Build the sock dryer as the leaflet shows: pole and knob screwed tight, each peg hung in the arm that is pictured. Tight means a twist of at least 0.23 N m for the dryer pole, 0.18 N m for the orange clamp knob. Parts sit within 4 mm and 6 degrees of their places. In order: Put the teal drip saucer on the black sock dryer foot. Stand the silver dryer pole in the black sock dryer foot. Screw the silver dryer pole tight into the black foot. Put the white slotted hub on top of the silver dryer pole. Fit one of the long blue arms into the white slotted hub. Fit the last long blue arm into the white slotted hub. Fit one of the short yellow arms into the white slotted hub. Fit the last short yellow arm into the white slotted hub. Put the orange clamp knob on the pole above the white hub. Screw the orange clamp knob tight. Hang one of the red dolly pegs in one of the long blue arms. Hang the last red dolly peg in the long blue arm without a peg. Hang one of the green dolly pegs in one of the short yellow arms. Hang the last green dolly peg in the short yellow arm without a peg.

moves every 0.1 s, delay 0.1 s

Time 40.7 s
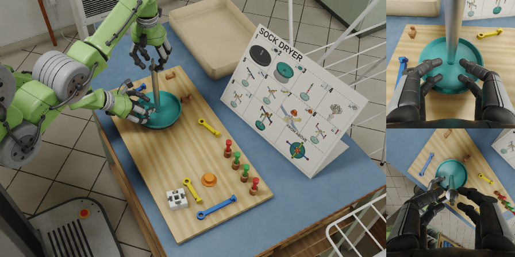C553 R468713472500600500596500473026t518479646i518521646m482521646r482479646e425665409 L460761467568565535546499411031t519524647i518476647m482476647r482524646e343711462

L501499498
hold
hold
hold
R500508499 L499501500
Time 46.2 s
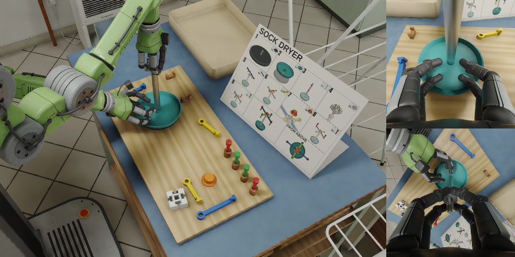C553 R469718472500600500549500587000t519493645i518506646m482508646r482490646e427678411 L461762467569563536546500411031t519524647i518476647m482476647r482524647e343711462

R501498498500562500500
R500498499500557500500
R500498499500537500500
R500498499500515500500
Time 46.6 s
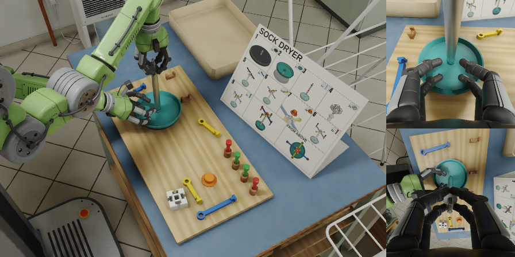C553 R469718472500600500596500530000t519493645i518506646m482508646r482490646e428681412 L461762467569563536546500411031t519524647i518476647m482476647r482524647e343711462

hold
hold
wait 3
R500497499
hold
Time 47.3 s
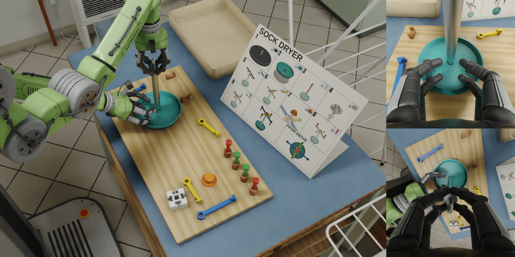C553 R469718472500600500599500517000t519492645i518506646m482508646r482490646e428682412 L461762467569563536546500411031t519524647i518476647m482476647r482524647e343711462

Lr500501500
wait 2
Rt499507497i500488494m500487494r500513494
R500498499500499500500t499500499i500497497m500496497r500505497
Rt499493501i500507500m500506500r500496500
R500498499500498500500t499491502i500511501m500509501r500494501
R500498499501497500500t499491502i500511502m500509501r500494501 Lr500500501
R500500498500492500500t500494501i500508501m500507501r500495501
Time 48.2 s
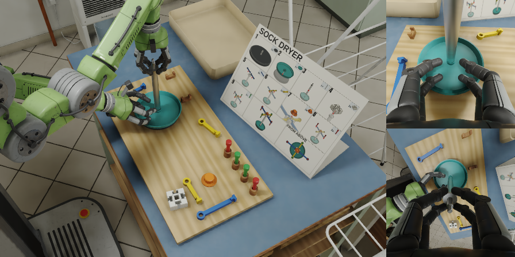C553 R469718472500600500598500519012t518485647i518513646m482514646r482485646e428681412 L461762467569563536546500411031t519524647i518476647m482476647r482524646e343711462

R500501498500473500500t500499500i500503500m500502500r500498500
R500500499500452500500i500500499
R500500499500441500500i500499500r500501500e497487496 Lm500503499e500502500
R500500499500438500500
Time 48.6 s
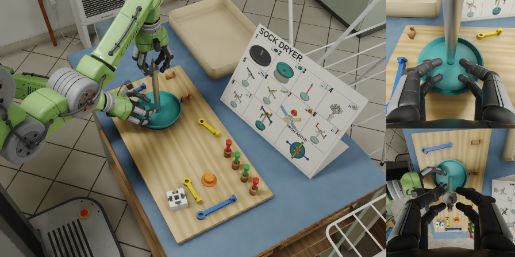C553 R469718472500600500585500553020t518482647i518518646m482518647r482482647e428680411 L461762467569563536546500411031t519524647i518476647m482476647r482524647e343711462

R500500499500438500500
R500500499500438500500
R500500500500439500500 L498507500
R500500500500439500500
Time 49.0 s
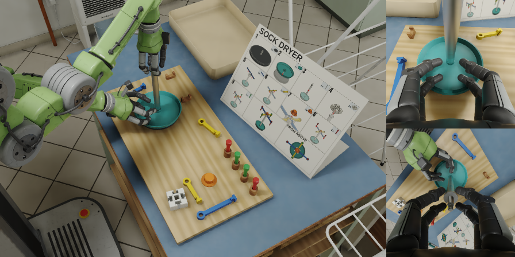C553 R469718471500600500501500600019t518483647i518517647m482517647r482483647e427674410 L461762467569563535546499411031t519524647i518476647m482476646r482523646e343712462

R500500499500438500500e498487497 Lm500502500r500502501e499501500
R500500499500438500500 L498508500
R500500499500439500500
R500500500500438500500 Lm500502501
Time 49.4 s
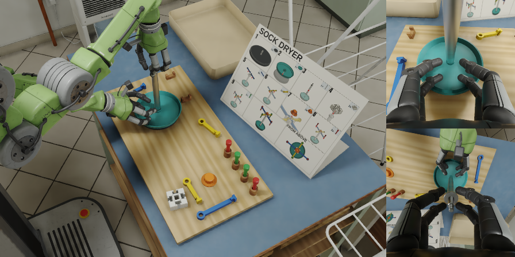C553 R469718471500600500423500564019t518483647i518517647m482517647r482483647e426669409 L461762467569563535546499411031t519524647i518476647m482476646r482523646e343712462

R500499500500438500500
R500499500500439500500e499495499 L498507500r500503501
R500500499500438500500e500500500 Le501497500
R500500499500438500500
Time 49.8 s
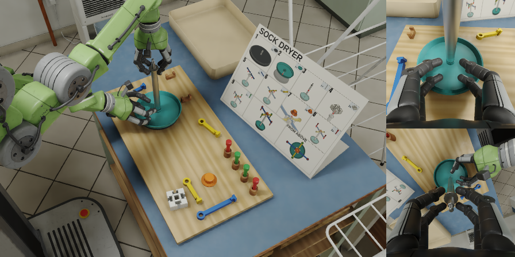C553 R469718472500600500400500491019t518483647i518517647m482517647r482483647e426666409 L461762467569563536546500411031t519524647i518476647m482477646r482523647e343712462

R501499499501438500500e499499499
R500500499501438500500e500502499
R500500499500439500500e500503500 Lm500501501r500503501
R500500499500439500500
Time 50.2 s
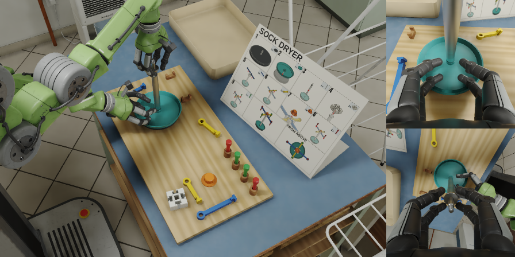C553 R469718472500600500444500417019t518483647i518517647m482517647r482483647e426667409 L461762467569563536546500411031t519524647i518476647m482477646r482523647e343712462

R500500499500438500500e500499500
R501499499500438500500e500502500 Le501498500
R500499500500438500500 Lm500500501
R501500500501438500500e500500500 Lr500504501
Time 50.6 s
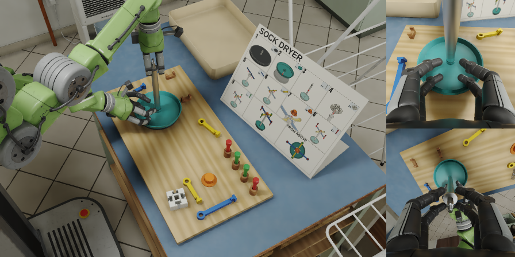C553 R469718471500600500529500404019t518483647i518517647m482517647r482483647e426667409 L461762467569563536546500411031t519524647i518476647m482477647r482524647e343712462

R500501499501438500500 Le500501500
R500500499500442500500e500501499
R500499499500463500500 Lm500499500e501499500
R500501499500486500500
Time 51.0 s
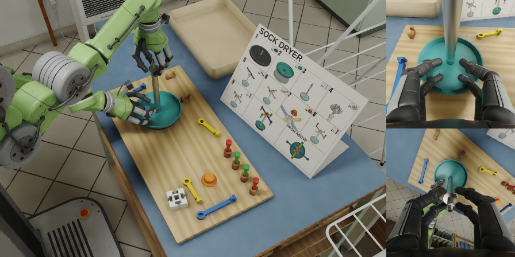C553 R469718472500600500592500461019t518483647i518517647m482517647r482483647e426665409 L461762467569563536546500411031t519524647i518476647m482477647r482524647e344712462

hold
L498508500r500504501
hold
Lr500505501
R501501499
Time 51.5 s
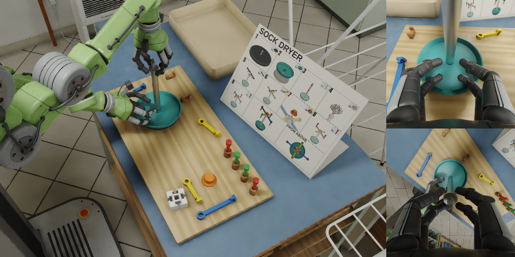C553 R469718472500600500596500473019t518483647i518517647m482517647r482483647e426666409 L461762467569563536546500411031t519524647i518476647m482476646r482523646e344712462

hold
Lm500499501
R500500500
Lm500499502r500505502
hold
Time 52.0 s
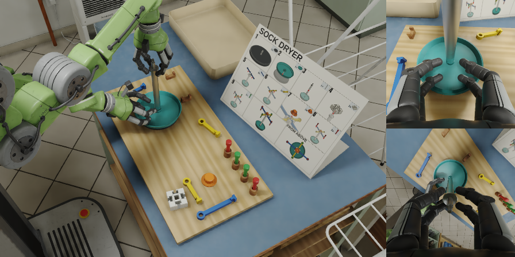C553 R469718472500600500596500473019t518483647i518517647m482517647r482483647e426666409 L461762467569563536546500411031t519524647i518476647m482476646r482523646e344712462

Rt500506500i500495500m500495500r500505500
hold
R501500499500501500500t500506500i500495500m500495500r500506500 Lr500506501
Rt500506500i500495500m500495500r500506500
R501501499500502500500t500506500i500495500m500495500r500501500 Lm500498501
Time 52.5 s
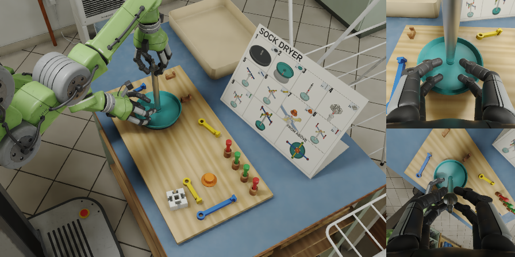C553 R469718472500600500596500472009t518488647i518513647m482513647r482487647e426666409 L461762467569563536546500411031t519524647i518476647m482477647r482524647e344712462

R501501499500504500500t500507499i500495500m500494500r500500499
R501501499500517500500t500503498i500498499m500497499r500505498
R501501499500539500500t500507497i500492497m500491496r500512496
R500501499500555500500t500511494i500486493m500486493r500517493 Lr500504502
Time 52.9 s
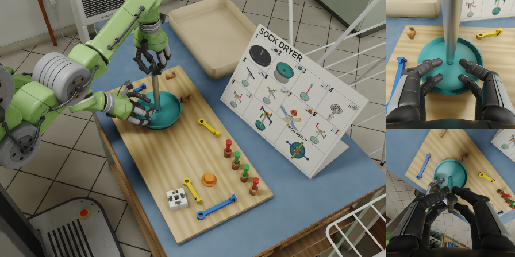C553 R469718472500600500589500455003t519491647i518510647m482511647r482488647e426667409 L461762467569563536546500411031t519524647i518476647m482477647r482525646e344712462

R501500499500561500500t500513493i500484492m500483491r500518492
R501500500500562500500t499511494r500517492 Lm500497501
R501499500500562500500 L498508501
R501499500500562500500m500485493
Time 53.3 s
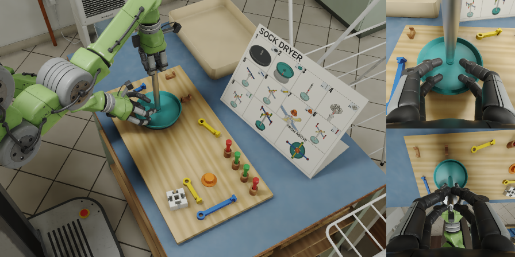C553 R469719472500600500524500403000t519495645i518507646m482509646r482491646e427672410 L461762467569563536546500411031t519524647i518476647m482476647r482524647e344712462

R501499500500562500500
R501499500500562500500
R501499500500562500500
R501499500500561500500
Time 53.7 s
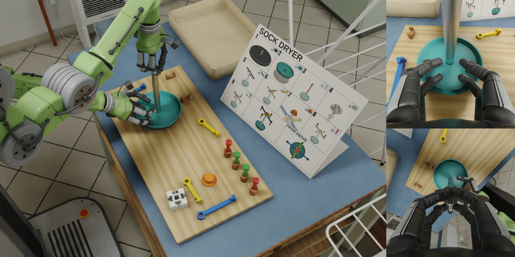C553 R469719472500600500448500414000t519495645i518507646m482509646r482491646e427676410 L461762467569563535546500411031t519524647i518476647m482476647r482524647e343712462

R501499500500561500500e501505502
R501499500500562500500e500500500 Lr500504501
R501499500500562500500e499496499 Le500501500
R501499500500562500500
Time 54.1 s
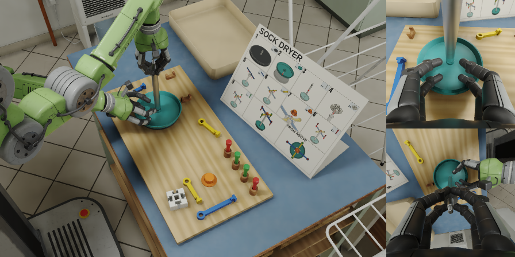C553 R469719472500600500401500486000t519495645i518507646m482509646r482492646e428679411 L461762467569563535546499411031t519524647i518476647m482476646r482524647e343711462

R501499500500562500500e500500501 Le500502500
R501498500500562500500e500499501
R501498500500562500500e500498501
R501499500500562500500e500498501
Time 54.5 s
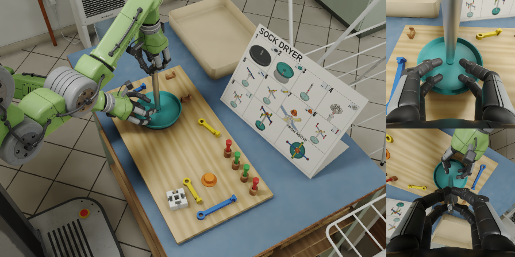C553 R469719472500600500427500568000t519495645i518507646m482509646r482493646e427679411 L461762467569563535546500411031t519524647i518476647m482476646r482524647e343712462

R501498500500561500500e500499500
R501498499500561500500e500500500 Lm500497502
R501498500500562500500e500499500
R501498500500562500500e500498501
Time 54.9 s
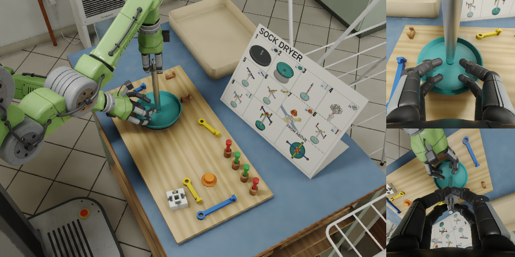C553 R469719472500600500506500600000t519495645i518507646m482509646r482492646e427679411 L461762467569563535546500411031t519524647i518476647m482476646r482524647e343712462

R501498499501562500500e500498500
R501498499501562500500 Lr500503501
R501498499500562500500
R501498500500549500500 Lm500496501
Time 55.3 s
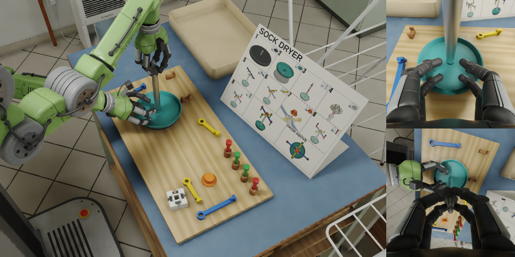C553 R469719472500600500588500548000t519494645i518507646m482509646r482492646e428680411 L461762467569563536546500411031t519524647i518476647m482477647r482525647e343712462

R501498500500525500500
Lr500502500
Lr500502501
Lm500496502
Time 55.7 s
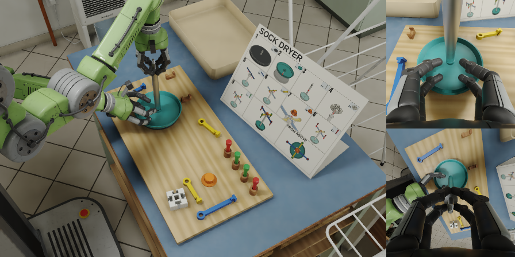C553 R469719472500600500599500517000t519494645i518507646m482508646r482492646e428682412 L461762467569563536546500411031t519524647i518476647m482476646r482525647e343712462

Rt499508496i500488494m500487494r500513494 Lr500502501
Rt499500498i500497497m500496497r500504497
R501499499t499492501i500506500m500505500r500495500
R500499499500498500500t499490501i500510501m500508501r500492500 Lm500495502
R500499499500497500500t499490501i500511502m500509501r500492501
R499500499500496500500t499492501m500506501r500493501
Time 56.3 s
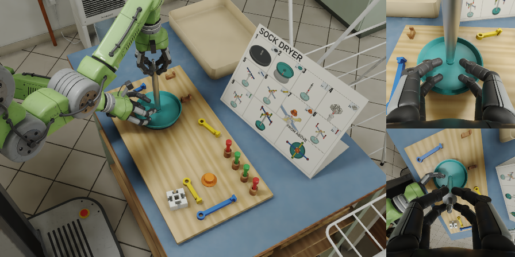C553 R469719472500600500598500518008t519488646i518511645m482512646r482487646e428681412 L461762467569563536546500411031t519524647i518476647m482476647r482524647e343712462

R500501499500483500500t500497500i500502500m500502500r500497500e498495498 Lr500502501e500502500
R500500500500461500500t500501500
R500500500500445500500i500499500r500501500
R500500500500439500500 Lr500502501
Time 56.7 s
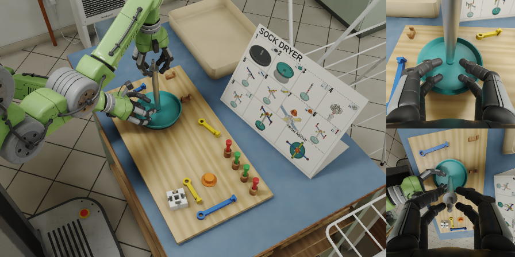C553 R469718472500600500585500553020t518482647i518517646m482517646r482482646e427679411 L461762467569563536546500411031t519524647i518476647m482476647r482524647e343712462

R500500500500438500500
R500500499500438500500e498487497 Lm500495501e499501500
R500500499500438500500
R500500500500439500500
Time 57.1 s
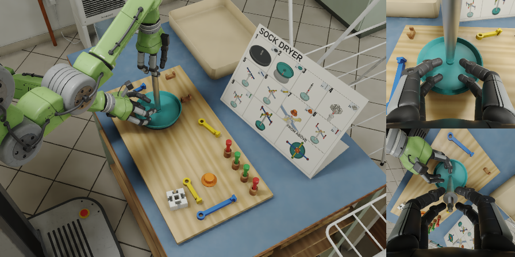C553 R469718471500600500512500599018t518483646i518517647m482517646r482483647e427674410 L461762467569563536546500411031t519524647i518476647m482476647r482524647e343712462

R500500500500438500500
R500500500500438500500
R500500500500439500500e499486498 Le499501500
R500500500500438500500 Lm500496502
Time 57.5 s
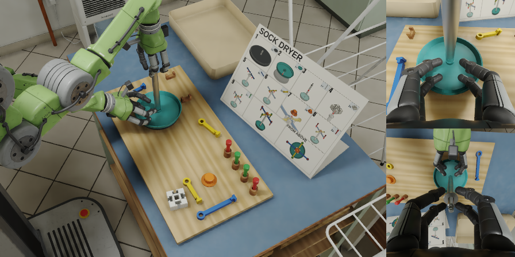C553 R469719472500600500430500572018t518483646i518517647m482517646r482483647e426669409 L461762467569563535546500411031t519524647i518476647m482476646r482524647e343712462

R500500499500438500500
R500500499500439499500e499496499
R500500500500439500500e500501500
R500500500500438500500e501503501
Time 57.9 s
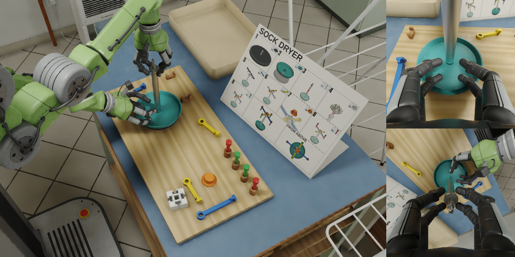C553 R469719471500600500400500503018t518483646i518517647m482517646r482483647e426666409 L461762467569563535546500411031t519524647i518476647m482476647r482524647e343712462

R501499500500438500500 Lr500502500
R500499500500438500500e500499500
R500500500500438500500
R500500500500438500500
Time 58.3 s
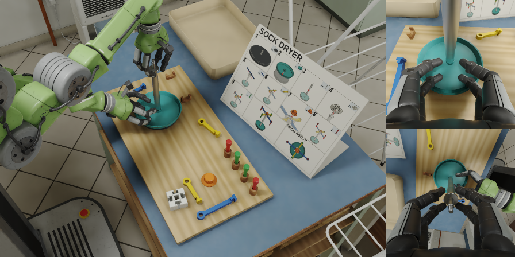C553 R469719471500600500444500417018t518483646i518517647m482517646r482483647e426666409 L461762467569563536546500411031t519524647i518476647m482476646r482524646e343714462

R500499500501439500500
R500500499500439500500 L498507501r500502501
R500500499500438500500
R500500500500438500500e501516501 Le501492500
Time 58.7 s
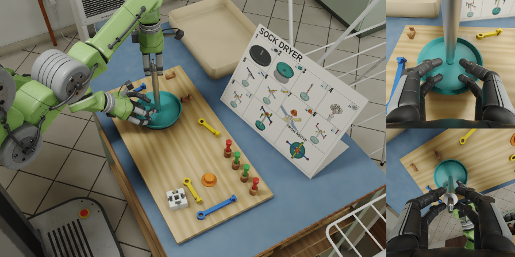C553 R469718471500600500529500404018t518483646i518517647m482517646r482483647e426662409 L461762467569563536546500411031t519524647i518476647m482476646r482524646e343714462

R500500500500438500500
R500501500501438500500e500509500
R500500500501451500500 L497508501r500501501e500501500
R500500499500475500500 Le500499500
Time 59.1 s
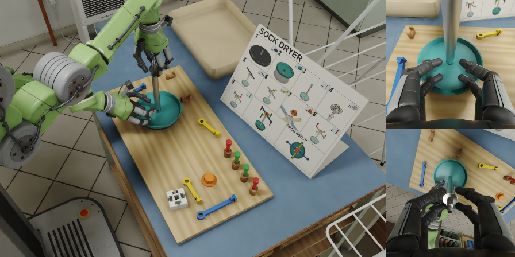C553 R469718472500600500588500453018t518483646i518517647m482517646r482483647e426666409 L461762467569563536546500411031t519524647i518476647m482476647r482524647e344712462

L498508501
hold
hold
R500500500500501500500t500505500i500495500m500495500r500505500
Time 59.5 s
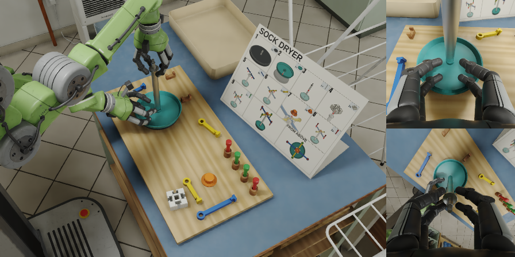C553 R469719471500600500596500473018t518483646i518517647m482517646r482483647e426666409 L461762467569563536546500411031t519524647i518476647m482476647r482524647e344711462

hold
R500500500500501500500t500505500i500495500r500506500
R500500500500502500500t500501500i500495500m500495500r500506500
R501500500500503500500t500499500i500495500m500495500r500506500
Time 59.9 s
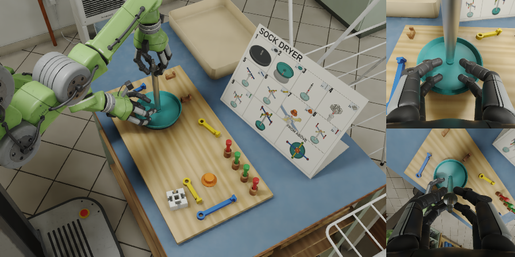C553 R469719472500600500596500472009t518487647i518513647m482513646r482487647e426666409 L461762467569563536546500411031t519524647i518476647m482476647r482524647e344711462

R501500500500508500500i500499500m500495500r500500499
R500501499500527500500t500506498i500495497m500495498r500507497
R500501500500548500500t500510497i500489495m500491495r500512494
R500500500500560500500t500510496i500488494m500489494r500514494
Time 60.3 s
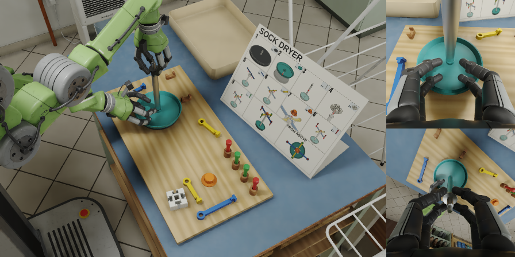C553 R469719471500600500585500447006t518488646i518510646m482509646r482490647e426667409 L461762467569563536546500411031t519524647i518476647m482476647r482524647e344711462

R501499500500562500500t500509496i500487494m500488494r500514494
R501499500500562500500t500509496i500486493m500487494r500514493
R501499500500562500500t500509496i500485493m500487494r500514493
R501499500500561500500 Lr500502500
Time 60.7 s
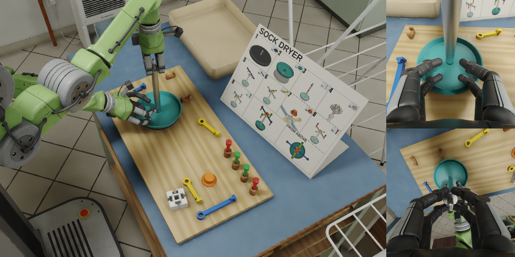C553 R469719471500600500502500400002t519491646i518508645m482507645r482492646e427673410 L461762467569563536546500411031t519524647i518476647m482476647r482524647e344711462

R501499500500562500500i500486494
R501499500500562500500
R501499500500562500500
R501499500500562500500
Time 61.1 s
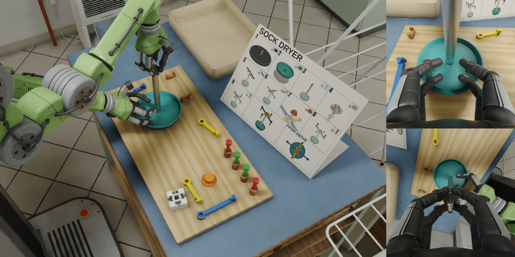C553 R469719472500600500431500427002t519491645i518508646m482507645r482492645e427677410 L461762467569563536546500411031t519524647i518476647m482476646r482524646e344711462

R501499500500562500500e501502502 Le499501500
R501499499500562500500e500498501
R501498499500562500500e500498501 Lr500501501
R501498499500562500500e501501502
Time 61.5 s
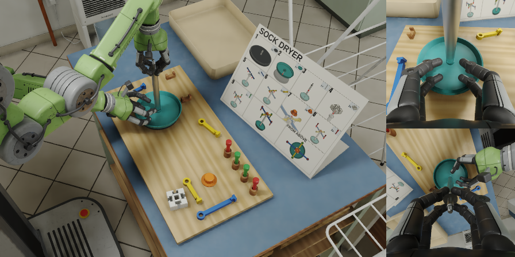C553 R469719472500600500402500519002t519491645i518509646m482508645r482492645e427679411 L461762467569563536546500411031t519524647i518476647m482476646r482525646e344712462

R501499499500562500500e501499501 Le500498500
R501498499500562500500e500499501
R501498499500561500500e500497500 Le500500500
R501499499501561500500e500500501
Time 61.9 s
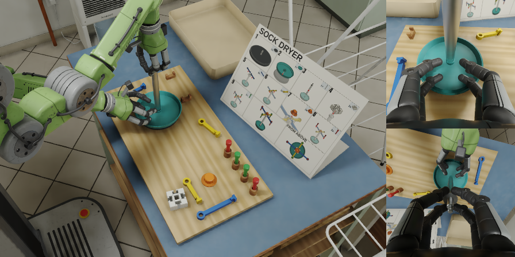C553 R469719472500600500443500582002t519491645i518509646m482508645r482492645e427679411 L461762467569563536546500411031t519524647i518476647m482476647r482524647e344711462

R501498499501562500500e500500501 Lm500495502r500501501
R500498499500562500500e500500501
R500498499500562500500e500499501
R500498499500562500500e500499501
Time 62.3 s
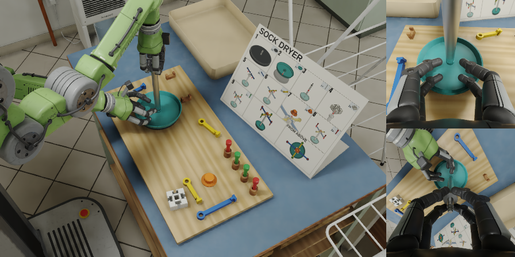C553 R469719472500600500528500596002t519491645i518509646m482507645r482492645e427679411 L461762467569563536546500411031t519524647i518476647m482476647r482524647e343712462

R500498499500562500500e501501500 Le501498500
R500498499500562500500t499508496i501485493m501488494r501514494
R500498499500558500500 Lr500501500
R500498500500537500500 L497507501
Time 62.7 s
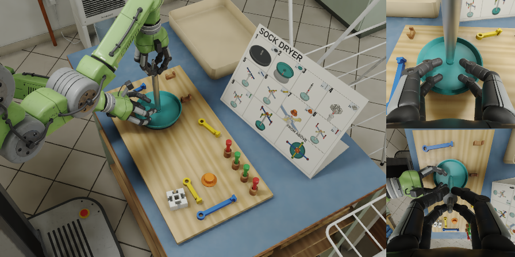C553 R469719472500600500596500529002t519491645i518509646m482507645r482493646e428681412 L461762467569563536546500411031t519524647i518476647m482476647r482524647e344711462

R500498500500514499500
Ri501486493m501489495r501514493
L497508501
Ri501486493m501489495r501514493
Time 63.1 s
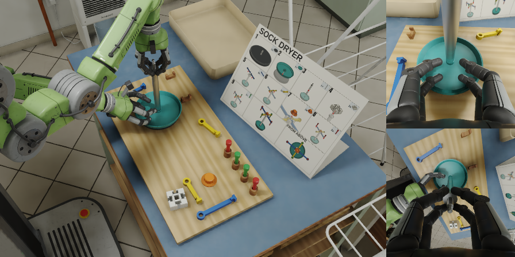C553 R469719472500600500599500517002t519491646i518508646m482507645r482492646e428682412 L461762467569563536546500411031t519524647i518476647m482476647r482524647e344711462

Ri501486493m501489495r501514493
Ri501486493m501489495r501514493
R500497500i501486493m501489495r501514493
Ri501486493m501489495r501514493
Ri501485493m501489495r501514493
Ri501485493m501489495r501514493
Rt498509496i502485493m502489495r502514493 Lm500495501r500500501
Rt499504498i501492497m501494498r501507497
Rt501500500i500499500m500499500r500501500
R499498500500499500500t500499500i500501500m500501500r500499500
R499498500t500499499i500501499m500501499r500499499
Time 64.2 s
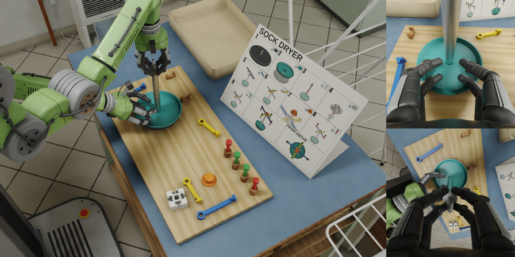C553 R469719472500600500598500518005t520489646i518510647m482509646r482490647e428682412 L461762467569563535546500411031t519524647i518476647m482475646r482523647e343711462

R499499500500498500500t500498499i500502499m500502499r500499499
R500499500500497500500t500498499i500502499m500502499r500498499
R500500500500483500500t499495501i500506500m500506500r500494500 Lm500496502
R499500500500461501500t499495501i500506500m500508501r500494500 Lr500502501
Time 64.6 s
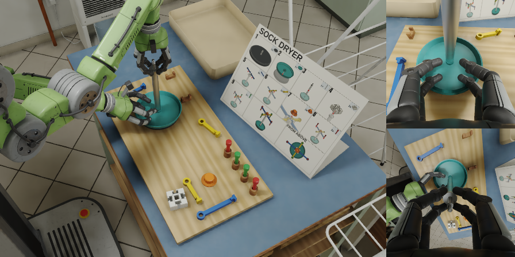C553 R469718472501600500596499528011t519486645i518513646m482512645r482486646e428681412 L461762467569563535546499411031t519524647i518476647m482475646r482523647e343711462

R499500500500445501500i500504501m500506501r500494500e498488496 Le500502500
R500500500500439500500t500499501m500503501r500498500
R500501499500439500500 Lr500501500
R500500499500439500500r500501500
